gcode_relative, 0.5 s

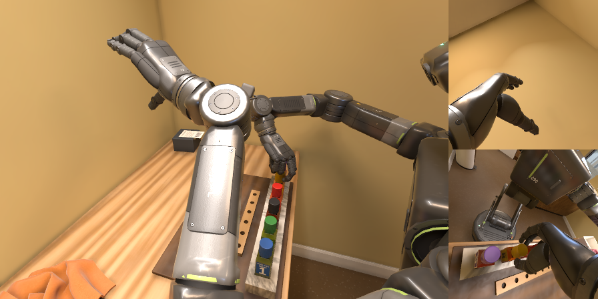R 436 -49 140, 0 2 -100, -97 25 0, 37, tips 15 21 125, 24 73 125, 6 73 125, -10 40 66, -21 40 59. L 604 275 488, 94 0 -34, -34 0 -94, 96, tips 15 12 123, 21 -106 124, 4 -106 125, -13 -107 122, -28 -104 102. Camera 199 528 574, 55 -68 -49, -78 -62 -2

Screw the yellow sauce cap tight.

T1 G91 G1 X-0.6 Y0.8 Z0.1 A0.0 B0.0 C15.9 S20.2
T1 M100 (thumb) 0.3 9.3 0.0
T1 M100 (index) 0.0 -7.7 0.0
T1 M100 (middle) 0.0 -9.9 0.1
T2 G91 G1 X-0.3 Y-0.1 Z0.2
